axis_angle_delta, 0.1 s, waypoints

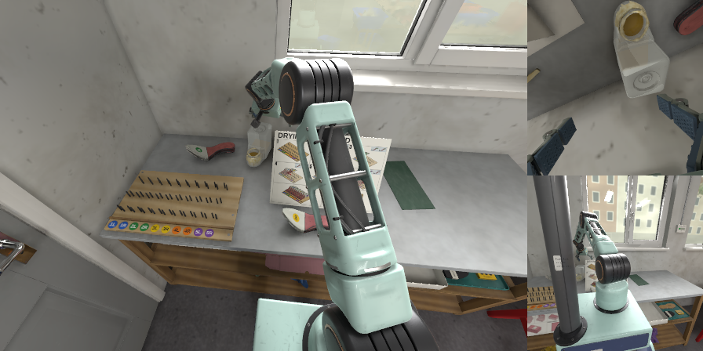R 777 178 223, 57 -14 -81, 22 97 -2, 135. Base. Head 6 49. Camera -2 143 760, 66 7 -75, 10 -99 0

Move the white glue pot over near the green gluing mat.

position: -0.9 6.2 -2.3; rotation: -0.06 -0.97 -0.25 4.3
base: 0.0 0.0 0.0
head: -0.2 -0.1
